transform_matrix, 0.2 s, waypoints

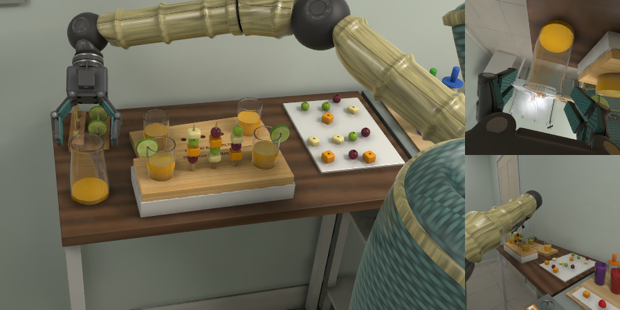R 746 280 138, -69 41 -60, -50 -86 -1, 96. Base. Camera -300 770 955, 62 -51 -59, -60 -80 7
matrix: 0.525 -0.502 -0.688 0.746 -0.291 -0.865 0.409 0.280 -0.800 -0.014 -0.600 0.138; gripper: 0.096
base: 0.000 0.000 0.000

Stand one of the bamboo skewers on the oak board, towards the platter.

matrix: 0.618 -0.428 -0.660 0.760 -0.239 -0.901 0.362 0.275 -0.750 -0.066 -0.659 0.158; gripper: 0.090
